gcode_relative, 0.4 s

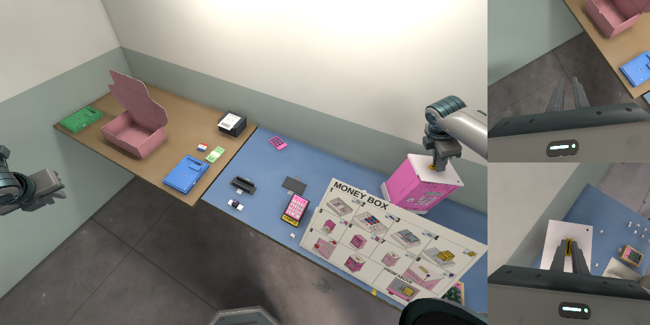R 545 -746 240, -11 -49 -87, -98 21 0, 15. L 515 504 291, 43 25 -87, 51 -86 0, 20. Base. Camera 131 -8 856, 63 -6 -78, -10 -99 0

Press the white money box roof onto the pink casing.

T1 G91 G1 X0.4 Y0.8 Z-3.9 A-2.5 B0.2 C0.1 S8.4
